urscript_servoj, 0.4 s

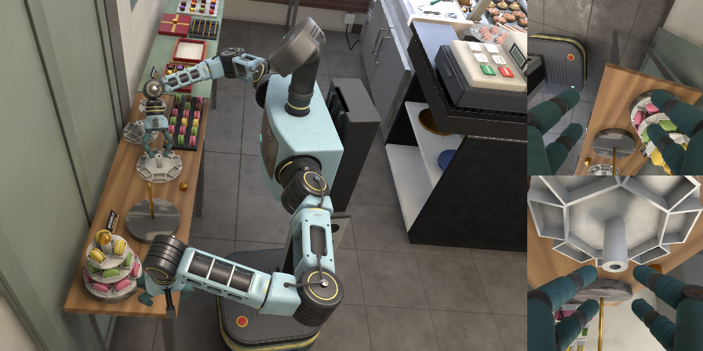R joints 28 66 -41 95 -70 72 7, 431 -252 77, -4 67 -74, -100 -6 0, 31, tips 19 -23 131, 19 24 131, -19 24 131, -19 -24 131. L joints 108 86 -99 109 -76 92 30, 411 373 241, 2 -20 -98, 99 11 0, 63, tips 19 40 131, 19 -40 131, -19 -40 131, -19 40 131. Torso joints 692. Base. Camera 378 896 1203, -19 -66 -73, -98 16 11
servoj([0.4894, 1.1563, -0.7235, 1.6591, -1.2173, 1.2575, 0.1194]) # right
rq_move(184) # right
set_thumb([0.019, -0.023, 0.131]) # right
set_index([0.019, 0.024, 0.131]) # right
set_middle([-0.019, 0.024, 0.131]) # right
set_ring([-0.019, -0.024, 0.131]) # right
servoj([1.8901, 1.5038, -1.7247, 1.8963, -1.3185, 1.6139, 0.5266]) # left
rq_move(110) # left
set_thumb([0.019, 0.040, 0.131]) # left
set_index([0.019, -0.040, 0.131]) # left
set_middle([-0.019, -0.040, 0.131]) # left
set_ring([-0.019, 0.040, 0.131]) # left
set_torso([0.692])
set_base([0.000, 0.000, 0.0000])

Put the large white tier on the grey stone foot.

servoj([0.4745, 1.1254, -0.7409, 1.6207, -1.2362, 1.2384, 0.0868]) # right
set_thumb([0.019, -0.024, 0.131]) # right
set_index([0.019, 0.024, 0.132]) # right
set_middle([-0.019, 0.024, 0.132]) # right
set_ring([-0.019, -0.024, 0.132]) # right
set_base([0.000, 0.000, 0.0001])
